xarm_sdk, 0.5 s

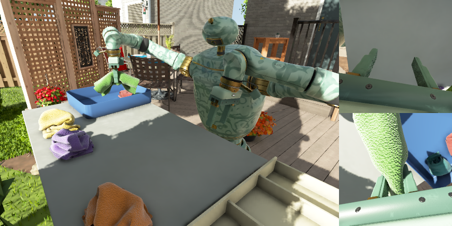R 558 -345 990, -3 -5 -100, -48 -87 6, 25. L 462 244 941, 18 -13 -98, 98 4 17, 70. Base. Camera 975 620 1232, -58 -72 -39, -78 62 1
right.set_servo_cartesian([557.5, -345.3, 989.8, 176.4, 0.2, -28.9])
right.set_gripper_position(191)
left.set_servo_cartesian([461.9, 244.1, 941.2, 170.0, 7.9, 90.8])
left.set_gripper_position(542)
base.move(0.0, 0.0, 0.0)

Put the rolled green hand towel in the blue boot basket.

right.set_servo_cartesian([571.6, -419.4, 979.4, 173.6, -0.1, -13.8])
right.set_gripper_position(180)
left.set_servo_cartesian([461.9, 244.2, 941.1, 170.0, 7.9, 90.8])
base.move(0.0, -0.1, 0.0)
